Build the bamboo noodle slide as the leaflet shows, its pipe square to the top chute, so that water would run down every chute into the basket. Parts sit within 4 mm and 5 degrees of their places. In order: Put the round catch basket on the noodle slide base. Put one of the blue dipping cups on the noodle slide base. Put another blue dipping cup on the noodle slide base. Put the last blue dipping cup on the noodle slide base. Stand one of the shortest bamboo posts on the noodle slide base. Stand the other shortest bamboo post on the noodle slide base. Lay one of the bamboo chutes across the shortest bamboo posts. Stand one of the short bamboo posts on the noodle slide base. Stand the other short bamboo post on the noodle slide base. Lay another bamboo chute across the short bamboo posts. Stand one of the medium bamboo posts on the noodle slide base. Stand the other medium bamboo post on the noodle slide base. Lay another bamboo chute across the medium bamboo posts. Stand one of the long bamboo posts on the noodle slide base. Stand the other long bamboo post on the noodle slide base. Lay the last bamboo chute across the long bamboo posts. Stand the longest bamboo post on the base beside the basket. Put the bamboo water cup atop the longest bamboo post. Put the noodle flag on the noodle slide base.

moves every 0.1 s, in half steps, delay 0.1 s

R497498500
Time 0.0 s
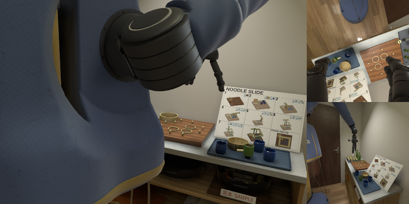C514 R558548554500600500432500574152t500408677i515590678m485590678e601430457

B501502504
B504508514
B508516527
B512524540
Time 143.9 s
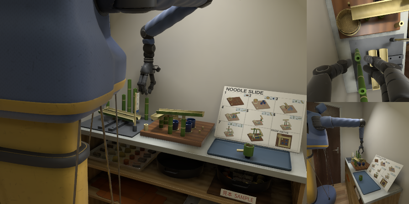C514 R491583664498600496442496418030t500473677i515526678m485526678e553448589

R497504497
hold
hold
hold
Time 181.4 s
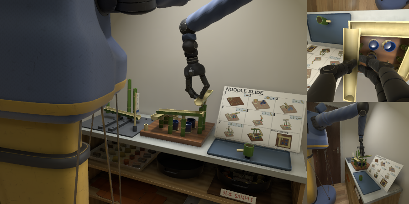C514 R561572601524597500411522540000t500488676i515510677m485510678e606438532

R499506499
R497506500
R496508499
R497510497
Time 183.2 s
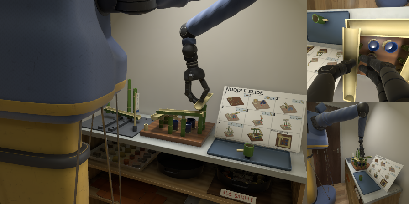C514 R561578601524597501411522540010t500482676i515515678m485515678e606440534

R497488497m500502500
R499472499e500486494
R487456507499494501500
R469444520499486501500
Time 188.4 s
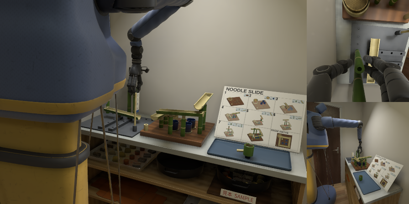C514 R472586673498600496460496408020t500479676i515521678m485522678e532445599

Rt500502500i500496500m500495500
Rt500499500i500500501m500499500
Rt500508497i500496498m500496498
Rt500515494i500491496m500491496
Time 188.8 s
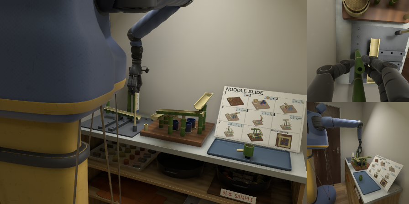C514 R472585673498600496460496408016t500481676i515518678m485520678e532445599

Rt500518493i500488495m500488495
R499490499t500515494i500490496m500487495
R499480499m500486495
R497474497i500491497
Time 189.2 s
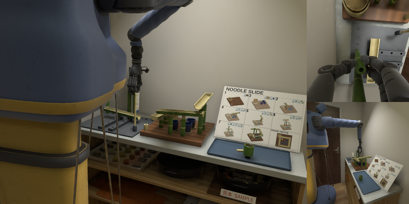C514 R472585673498600496460496408010t500485675i515516676m485520678e532444599

R497472497t500513495
R497474500t500512495i500492498m500487496
R497476500
R497484497t500511495i500493498m500488496
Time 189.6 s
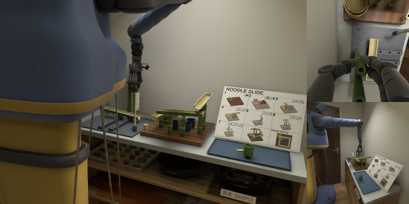C514 R472580673498600496460496408010t500485675i515516677m485519678e533441598

Rt500511496i500494498
R497498497500498500500t500510496m500489496
Rt500509496i500495498m500490496
hold
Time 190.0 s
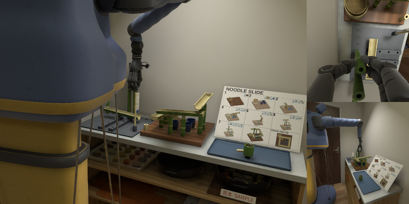C514 R472579673498600496461496408011t500484676i515516677m485519678e533441598

R497494497t500511496i500494498m500489496e492498503
R500480497t500517492i500489496m500484494
R506464494t500518491i500488495m500483493
R527448487500502500500t500519491i500487495m500482493
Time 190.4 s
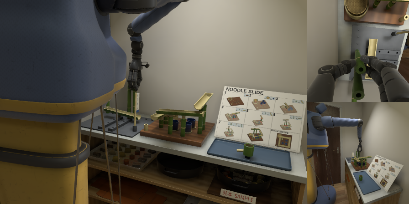C514 R473576673498600496461496408010t500485675i515515677m485519678e534438597

R552440476
R576446466t500519491i500487495m500481493
R589456461497502500500e569470459
R595468459497504500500t500520490i500486494m500480492e568474457
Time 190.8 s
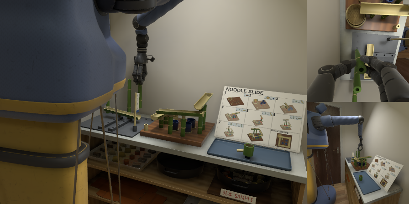C514 R485566667498600496460496408009t500485675i515515677m485519678e548430589

R592470459
R593474457497504500500
R593472457
R596472457497502500500e573502446
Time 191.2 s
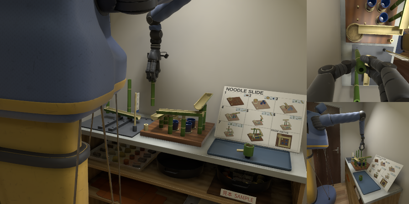C514 R506560659497600495457495410009t500485675i515515677m485519678e564425577

R595472459e575512445
R593474457499504499500
R592472459499504499500
R595472459497502500500
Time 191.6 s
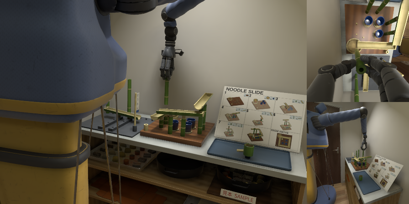C514 R527555650497600495456494411009t500485675i515515677m485519678e580425564

R592474459497502500500
R592478459t500515494i500491497m500484494e545490443
R590490460499502499500
R576520466499504499500t500514494i500492497m500485494
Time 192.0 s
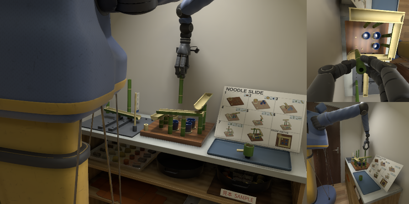C514 R548550641497600494455493411010t500485675i515515677m485519678e590423550

R554550474t500514494i500492497
R527572487e520564500
R507574496e514570508
R497562497t500516493i500490497m500483494
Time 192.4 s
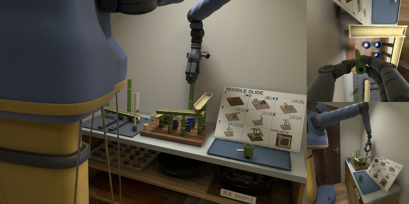C514 R558562637497600493453492412010t500485675i515515677m485519678e595434549

R496540499t500517492i500489496m500482493
R497522497t500520491i500487495m500481492
R496512496i500488495
R497506497
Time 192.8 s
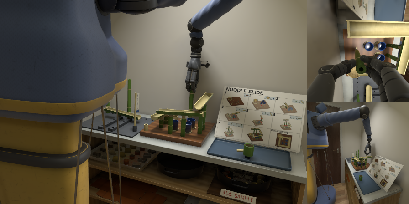C514 R558571637497600493453493412009t500485675i515515677m485519678e595438550

R499504499t500519491m500480492
hold
hold
hold
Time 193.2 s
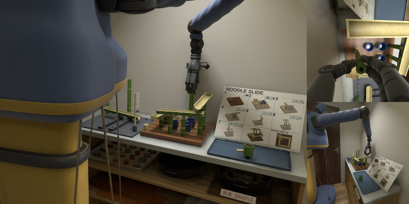C514 R558572637497600493453493412009t500485675i515515677m485519678e595438550

hold
R504498496
R510502493
R513502493
R511500494
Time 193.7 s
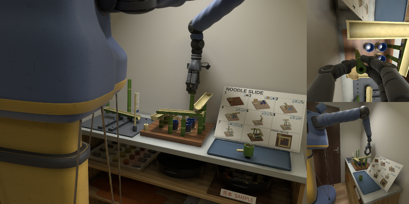C514 R560573636497600493453493412009t500485675i515515677m485519678e596439549

R507500496
R504500496
R500502497
R497504497
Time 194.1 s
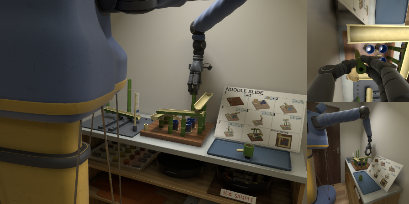C514 R562574636497600494453493412009t500485675i515515677m485519678e597439548

R497504497
R497506497
R497510497
R497514497
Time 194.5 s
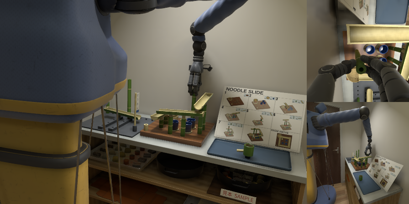C514 R562576636497600494453493412009t500485675i515515677m485519678e597441549

R497516497
R497516497e500526506
R497508500
hold
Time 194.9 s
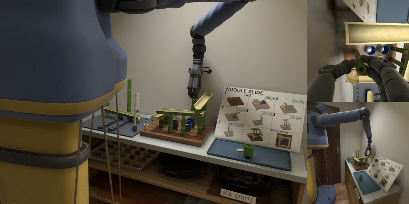C514 R561580636497600493453493412009t500485675i515515677m485519678e597444549

hold
hold
R497496497t500510496i500494498m500490496
Rt500499500i500499500m500499500
Rt500499500i500501500m500501500
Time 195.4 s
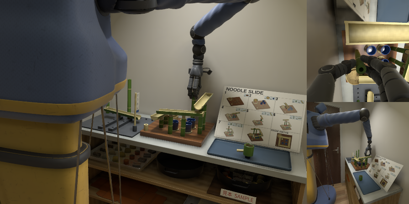C514 R561580636497600494453493412011t500484676i515515677m485520678e597444549

Rt500498500i500503500m500503500
Rt500497500i500504500m500504500
Rt500493500i500507500m500505500
Rt500493500i500506500
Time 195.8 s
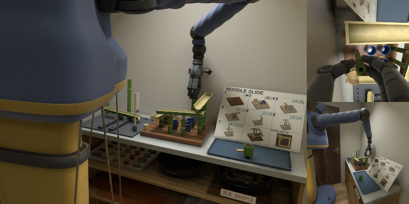C514 R562580636497600494453493412019t500480676i515520678m485524678e597444549

Rm500501500
Rm500499500
Rt500499501
R499488499
R497470497
